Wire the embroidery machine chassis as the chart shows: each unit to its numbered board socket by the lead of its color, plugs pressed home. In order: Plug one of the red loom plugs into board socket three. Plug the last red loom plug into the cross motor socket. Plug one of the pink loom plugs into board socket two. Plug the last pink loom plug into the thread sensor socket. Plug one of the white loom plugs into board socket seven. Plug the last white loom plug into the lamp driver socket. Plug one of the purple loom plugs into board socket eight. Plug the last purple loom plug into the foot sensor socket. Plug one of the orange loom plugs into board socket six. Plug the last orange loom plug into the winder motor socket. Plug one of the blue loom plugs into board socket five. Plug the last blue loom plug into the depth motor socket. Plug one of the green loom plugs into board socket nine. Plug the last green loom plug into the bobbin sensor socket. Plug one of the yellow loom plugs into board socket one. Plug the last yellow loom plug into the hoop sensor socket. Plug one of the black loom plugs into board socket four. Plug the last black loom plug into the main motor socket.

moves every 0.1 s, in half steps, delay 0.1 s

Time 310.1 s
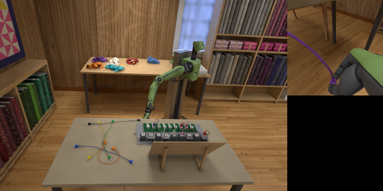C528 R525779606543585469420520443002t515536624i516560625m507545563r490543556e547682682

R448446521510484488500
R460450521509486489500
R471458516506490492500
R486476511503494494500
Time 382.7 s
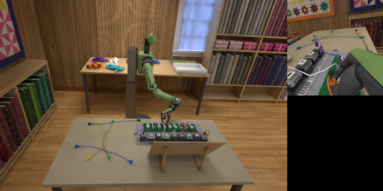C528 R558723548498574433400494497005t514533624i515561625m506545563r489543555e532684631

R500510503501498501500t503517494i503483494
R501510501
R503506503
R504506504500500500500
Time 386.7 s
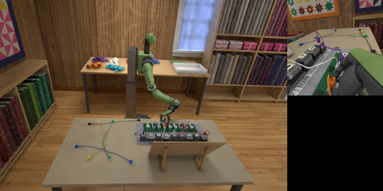C528 R558728548499575434401491491014t514526625i516568625m506543573r490540566e531686632

R487476542498506516500i500499500
R475466543489496527500t501500500
R466460537479482533500t501499500i500502500
R484468545476466530500i500503500
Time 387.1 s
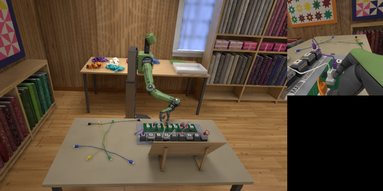C528 R555723555490572431402479492016t513524625i515567625m506543574r490540566e525686631

R514478561481456523500
R541492585490450512500t501500500
R558500602500448503500
R560506611507450496500
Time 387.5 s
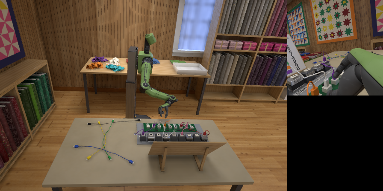C528 R557718568503560420414461468018t514523625i515570625m506543574r490540566e510680628

R552508613512454492500
R542506614514458489500
R533504611516462491500
R521502598514468492500
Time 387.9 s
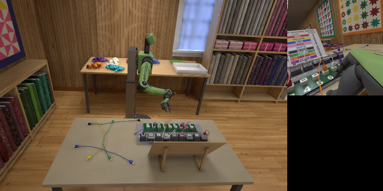C528 R569719593532564431429468437018t515524625i515570625m506543574r490540566e505676627

R513500578513474493500
R507500543
R504502516504496499500
R503502503
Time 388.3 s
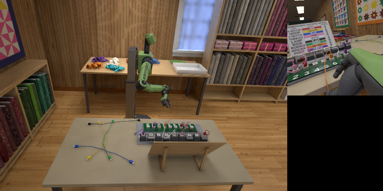C528 R573719610547568443440477423018t515524625i515570625m506543574r490540566e503675626

hold
R500500500
R500508500e500504500
R500520500e500516500
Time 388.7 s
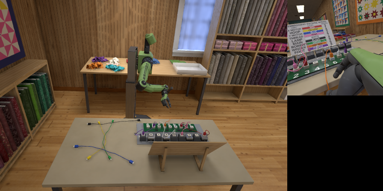C528 R573720610547568444440478423018t515524625i515570625m506543574r490540566e503675627

R500532500e500530500
R501544501e499540501
R501554501e497546500
R501552501e497546500
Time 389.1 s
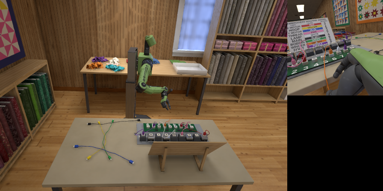C528 R573727610547568444441478423018t515524625i515570625m506543574r490540566e503681627

R501548501e499544501
R501544501e500544500
R501544501e500544500
R501546501e500544500
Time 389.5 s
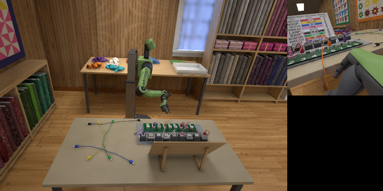C528 R573739610547569445441478422018t515524625i515570625m506543574r490540566e503694627

R501548501e500544500
R500546503e500544500
R500544503e500544500
R501540501e501542499
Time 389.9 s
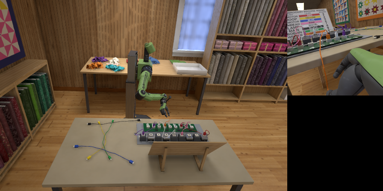C528 R573749610547569445441478422018t515524625i515570625m506543574r490540566e503704627

R501528501e504536499
R501514501e503520500
hold
hold
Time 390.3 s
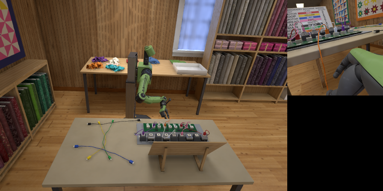C528 R573754610547568444440478423018t515524625i515570625m506543574r490540566e503709627

R500500500
hold
hold
R493518496503508497500
R485542487510520493500
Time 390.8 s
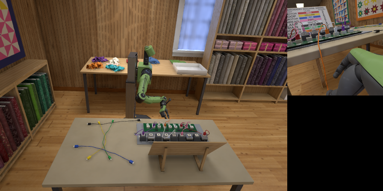C528 R573754610547568444440478423018t515524625i515570625m506543574r490540566e503709627

R478570485517530492500
R475594491522538491500
R487598501524540488500
R507588513524540488500
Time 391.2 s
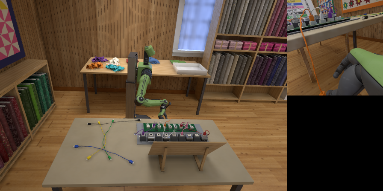C528 R568768607539573443424490435018t515524625i515570625m506543574r490540566e500724634

R514578515522536491500
R511572512519532496500
R504548507511520500500
R501518504
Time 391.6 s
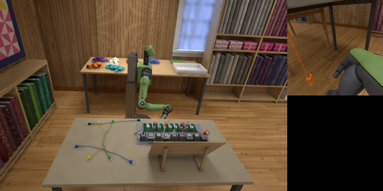C528 R570788610527580447408505460018t515524625i515570625m506543574r490540566e509743648

hold
R501500501500500500500
hold
R500500500
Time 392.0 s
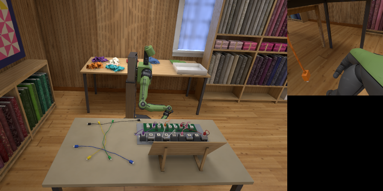C528 R570789610526581447408505462018t515524625i515570625m506543574r490540566e509743648

R496498484497486503500
R490494463493468507500
R497494450491464508500
R514494448494470505500
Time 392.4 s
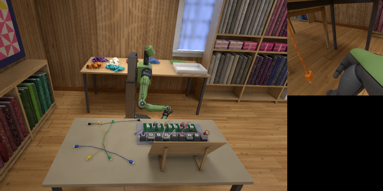C528 R569788606530580448413502451018t515524625i515570625m506543574r490540566e505740645

R517496462496482504500
R508498485
hold
hold
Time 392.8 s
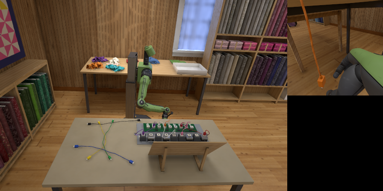C528 R572788599535580451421497439018t515524625i515570625m506543574r490540566e504735641

R509500486
R519502471
R521502470
R516500476
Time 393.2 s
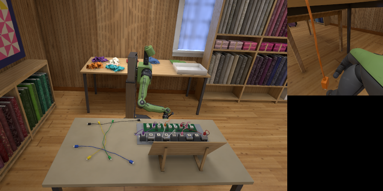C528 R574788595535580451421497439018t515524625i515570625m506543574r490540566e506735641

R510498488499498499500
hold
hold
Rt500505500i500496500
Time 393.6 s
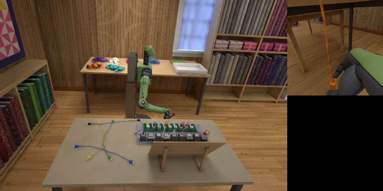C528 R576788592536580451421498438018t515524625i515570625m506543574r490540566e508735641

Rt500506500i500495500
Ri500495500
Rt500505500i500495500
Rt500504500i500495500
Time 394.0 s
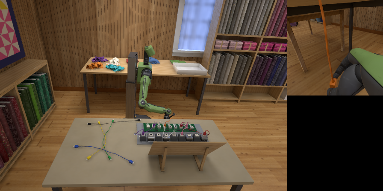C528 R576788592536579451421498438010t515529625i515565626m506543574r490540566e508735641

R500500500t500504500i500494500
Rt500505500i501494500
Rt500504499i501495499
Rt501509497i502492497m500500497r500501498
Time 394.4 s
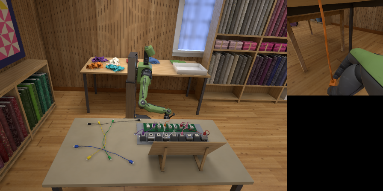C528 R576788592536579451421498438006t515531625i515561626m506543574r490540566e508735641

Rt501513495i502488495r500500497
Rm500500497r500500497
Rt501514496i501487496m500500497r500500497
Rm500500497r500500497
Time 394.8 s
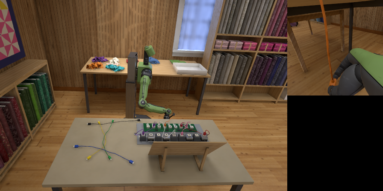C528 R576788592536579451421498438004t515533624i516561625m506543571r490540563e508735641

Rm500500497r500500497
hold
R500498506t501513496m500500497r500501497
R500486533500498500500
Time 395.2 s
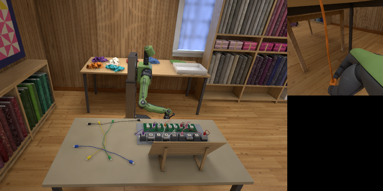C528 R576788592536579451421498438004t515533624i515561626m507544568r490540560e508735641

R501468557500494503500
R504428543493484510500t502513496m500500497r500501498
R509392516481472518500
R517376495475464526500
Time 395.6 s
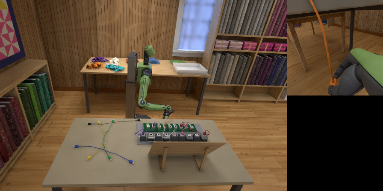C528 R576780600537580452425494434004t515533624i515561626m507544565r490541557e506733639

R523376487471462530500m500501499r500501499
R529378490468462533500
R531386498469464534500
R532394508469464534500
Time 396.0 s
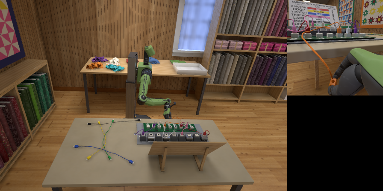C528 R582750599534576444454461420005t515533624i515561626m507545563r490543556e509707625

R532406517471466533500
R528424521475472529500
R522444520481480523500
R512470510488488514500
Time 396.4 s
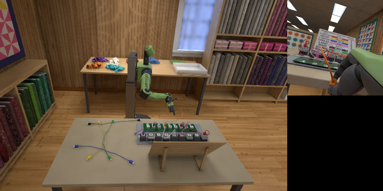C528 R588732601530571437482439423005t515533624i515561626m507545563r490543556e513693622

R504490502
hold
hold
hold
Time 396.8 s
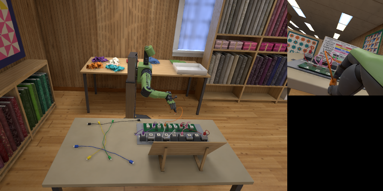C528 R589728603529570435490434425005t515533624i515561626m507545563r490543556e515688621

hold
R499496501
R499486501e500488500
R500472500e500472500
R500458500e500460500
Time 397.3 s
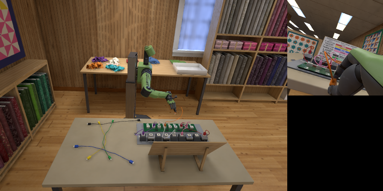C528 R589727603529570435490434425005t515533624i515561626m507545563r490543556e515687621

R499448501e500458500
R499444501e500456500
R499448499e500456500
R499452499e500456500
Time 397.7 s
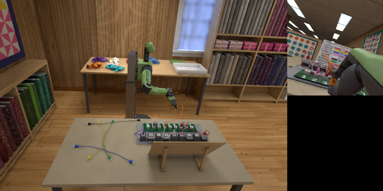C528 R589715603529570434489434425005t515533624i515561626m507545563r490543556e515676621

R499454499e500456500
R497454500e500456500
R497456500e500454500
R497458500e500454500
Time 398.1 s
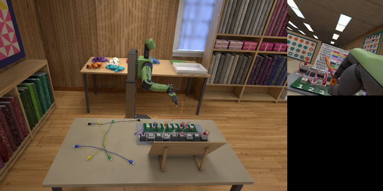C528 R589706603529570434489434425005t515533624i515561626m507545563r490543556e515668621

R499462499e500454500
R500474500e500464500
hold
R500498500
